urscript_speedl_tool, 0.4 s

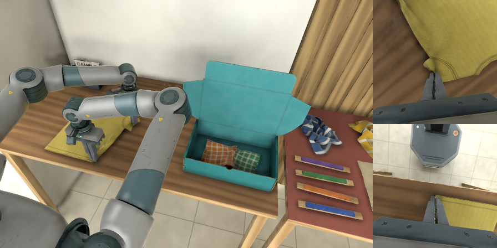R -349 821 624, 0 100 0, -97 0 24, 3. L -218 821 841, 0 100 0, -68 0 74, 4. Base. Camera 840, 2 70 71, 100 -3 0

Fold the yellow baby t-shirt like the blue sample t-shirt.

speedl(in_tool([0.003, -0.135, -0.001, -0.01, 0.00, -0.02]), a=5) # right
rq_move(253) # right
speedl(in_tool([-0.067, -0.111, 0.000, -0.01, -0.01, -0.02]), a=5) # left
rq_move(253) # left
set_base([0.000, 0.000, 0.000])
